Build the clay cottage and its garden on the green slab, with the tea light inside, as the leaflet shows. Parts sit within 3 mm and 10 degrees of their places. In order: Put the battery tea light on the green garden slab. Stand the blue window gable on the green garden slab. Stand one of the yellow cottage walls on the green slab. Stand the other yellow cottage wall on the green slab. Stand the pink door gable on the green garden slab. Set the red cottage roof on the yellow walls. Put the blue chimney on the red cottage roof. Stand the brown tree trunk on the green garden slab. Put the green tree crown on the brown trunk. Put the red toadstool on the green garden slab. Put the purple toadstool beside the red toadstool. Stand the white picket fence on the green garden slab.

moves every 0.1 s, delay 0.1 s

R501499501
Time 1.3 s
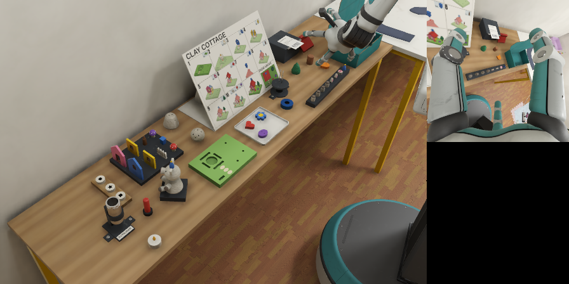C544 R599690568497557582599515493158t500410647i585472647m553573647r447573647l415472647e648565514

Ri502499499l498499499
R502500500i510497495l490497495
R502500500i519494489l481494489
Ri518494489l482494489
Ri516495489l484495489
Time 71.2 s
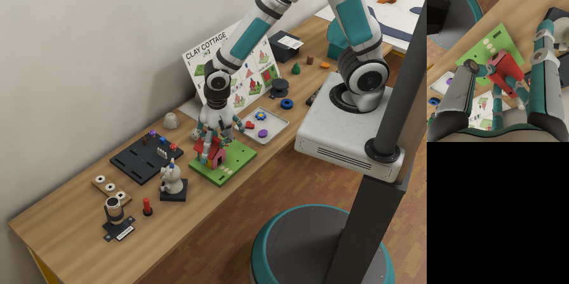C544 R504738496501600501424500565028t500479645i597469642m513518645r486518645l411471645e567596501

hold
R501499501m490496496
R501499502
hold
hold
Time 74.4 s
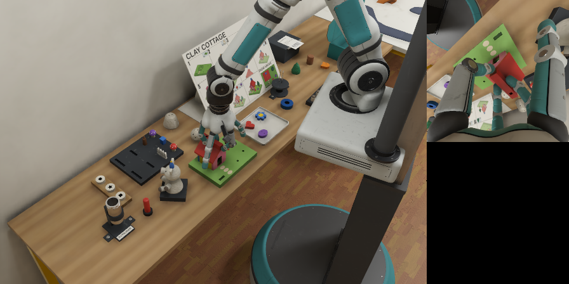C544 R505743495499600502424498565032t500477645i597469642m515519646r485519645l411471645e565597501

Ri512496491m504507501r495508501l487496492
Rt500495501i511496491m502504501r497504501l485495490
R501497500t500500501i510497491m499500501r500500501l486495489
R501490500500501500500t500504501m497497501r503496501
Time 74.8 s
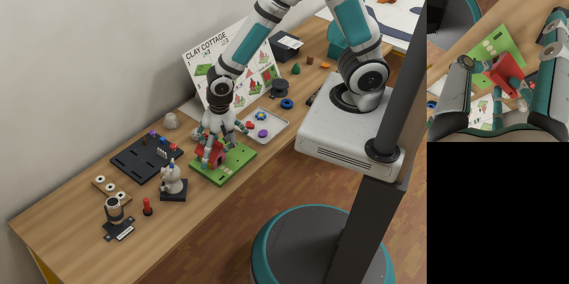C544 R505742495499600502424498565049t500469646i607466635m519527646r480527646l398467638e565597501

R501480501500503500500m497496500r505493500
R500470502500509500500t500505500m497495500r503496500
R498465504499517500500t500504500m497495500r503495500l499500499
R496468506499524500500t500504499i500500501m498497499r502498499
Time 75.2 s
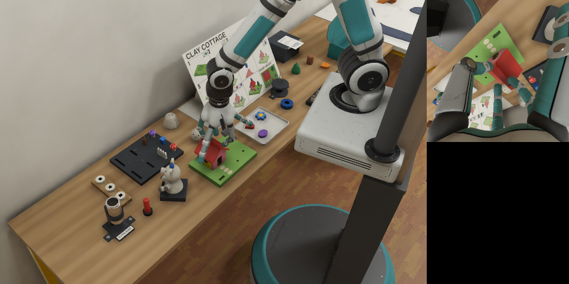C544 R505734496499600502429498570039t500473647i612464629m517523647r484522647l388463630e572594502

R494475507500529500500t500501500m499499500r501499500
R489484509500531500500t500501500m499499500r501499500
R484492511499531500500i499500500
R478501514499531501500
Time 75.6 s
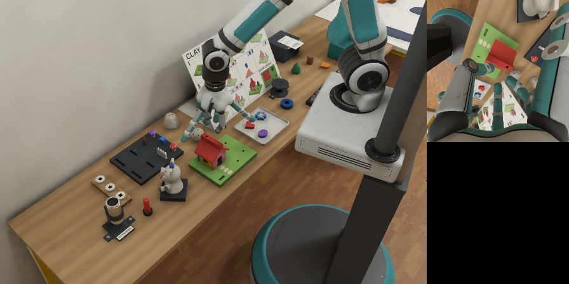C544 R501723499499600502464498593033t500476647i613464629m515521647r485520647l389464631e577592503

R474508517500531501500l498499498
R471514518500530500500i504499496
R468519519499530500500i504499496
R468522519499531501500l499500499
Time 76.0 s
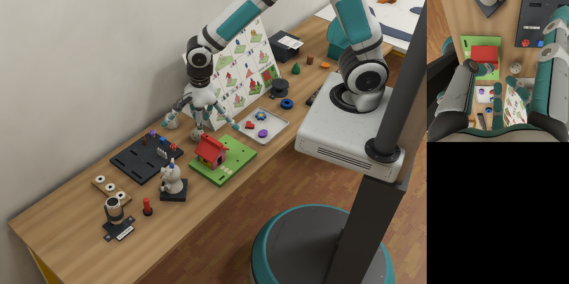C544 R489727505500600501511499599032t500476647i609465632m514520647r486520647l388463630e566597505

R469524518500531501500
R469526517500531501500i504498496
R469527517500531501500i504498496
R470528516500530500500
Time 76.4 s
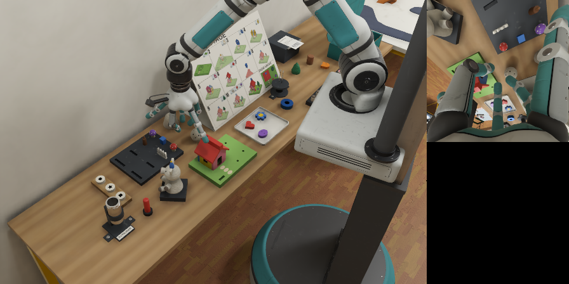C544 R474738513500600500556500583032t500476647i610465632m514520647r486520647l389464631e550607508

R472527515500529500500i502499498l498499498
R476525514500525501500i501500499
R480522511500520501500
R488517507500513501500l499500499
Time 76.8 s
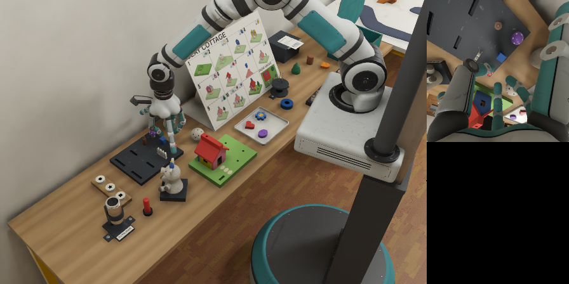C544 R461750519501600500586499551032t500476647i613463629m514520647r486520647l388463630e537620512

R496512503
R500506501500501501500
hold
hold
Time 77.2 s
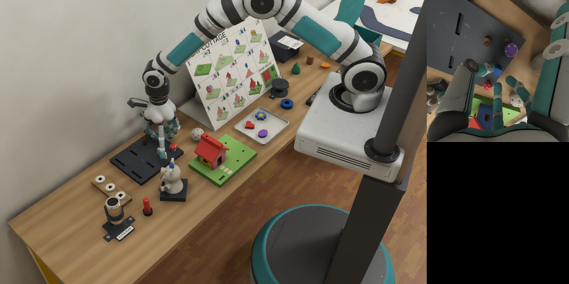C544 R458757521500600500591500541032t500476647i613463629m514520647r486520647l389464631e533626513

Rl498499498
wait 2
R501505500l499500499
R501511500t500502500m499498500r501498500
R501513499t500505500m497495500r503496500
